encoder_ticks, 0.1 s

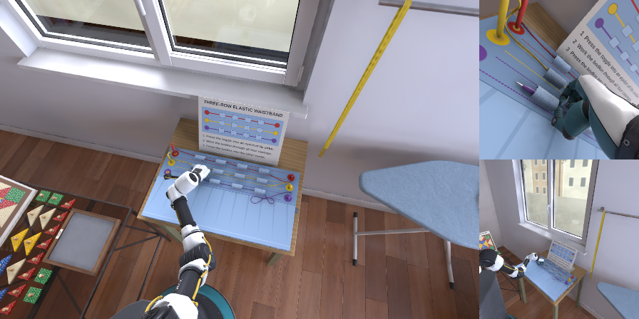R joints 22 22 62 -9 -59 47, 515 -497 -2, -4 -4 -100, 66 -75 0, 0, tips 18 36 106, 19 55 107, 7 43 73, -10 40 65, -21 39 58. Torso joints 359. Base. Camera -13 -364 1118, 40 -27 -88, -58 -82 -1
2303,2294,2758,1949,1373,2586,0,18,36,106,19,55,107,7,43,73,-10,40,65,-21,39,58,359,0,0,2048

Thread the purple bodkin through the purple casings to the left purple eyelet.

2300,2297,2767,1954,1368,2585,9,18,30,107,18,64,108,6,43,74,-10,40,66,-21,39,59,359,0,0,2048
